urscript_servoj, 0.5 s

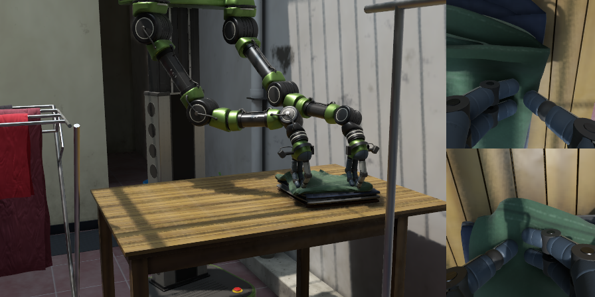R joints -29 28 66 -32 -65 -126, 644 23 873, 4 1 -100, -95 32 -4, 4, tips 0 -11 145, 12 10 146, -12 10 146. L joints -2 41 45 20 -47 151, 765 168 875, 3 -3 -100, 92 -39 4, 5, tips 0 12 146, 12 -10 146, -12 -10 146. Torso joints 679. Base. Camera 1847 -1273 1328, -77 61 -18, 62 78 -1
servoj([-0.4981, 0.4863, 1.1567, -0.5570, -1.1416, -2.2028]) # right
rq_move(247) # right
set_thumb([0.000, -0.011, 0.145]) # right
set_index([0.012, 0.010, 0.146]) # right
set_middle([-0.012, 0.010, 0.146]) # right
servoj([-0.0323, 0.7090, 0.7843, 0.3490, -0.8190, 2.6301]) # left
rq_move(246) # left
set_thumb([0.000, 0.012, 0.146]) # left
set_index([0.012, -0.010, 0.146]) # left
set_middle([-0.012, -0.010, 0.146]) # left
set_torso([0.679])
set_base([0.000, 0.000, 0.0000])

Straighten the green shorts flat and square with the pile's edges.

servoj([-0.4940, 0.5071, 1.1156, -0.5573, -1.1272, -2.1973]) # right
rq_move(240) # right
set_thumb([0.000, -0.012, 0.146]) # right
set_index([0.012, 0.013, 0.148]) # right
set_middle([-0.012, 0.012, 0.147]) # right
servoj([-0.0271, 0.7236, 0.7470, 0.3602, -0.8014, 2.6142]) # left
rq_move(241) # left
set_thumb([0.000, 0.012, 0.145]) # left
set_index([0.012, -0.012, 0.147]) # left
set_middle([-0.012, -0.011, 0.147]) # left
